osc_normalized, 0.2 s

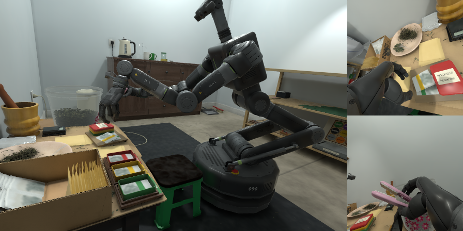R 752 -177 160, 35 89 -30, 78 -10 61, 36, tips 13 20 124, 24 72 125, 6 71 125, -10 41 61, -21 40 55. L 717 225 118, -12 -12 -99, -59 -79 16, 39, tips 14 -20 124, 24 -74 125, 7 -74 125, -10 -40 66, -21 -39 59. Base. Camera 538 1031 379, -11 -95 -28, -99 9 8

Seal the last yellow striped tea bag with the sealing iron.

[0.000, 0.000, 0.000, 0.000, 0.000, 0.000, 0.57, 0.000, 0.000, 0.000, 0.000, 0.000, 0.000, 0.000, 0.000, 0.000, 0.000, 0.000, 0.000, 0.000, 0.000, 0.000, 0.028, -0.103, -0.035, -0.045, 0.004, -0.114, 0.19, 0.000, 0.000, 0.000, 0.000, 0.000, 0.000, 0.000, 0.000, 0.000, 0.000, 0.000, 0.000, 0.000, 0.000, 0.000, 0.000, 0.000, 0.000]
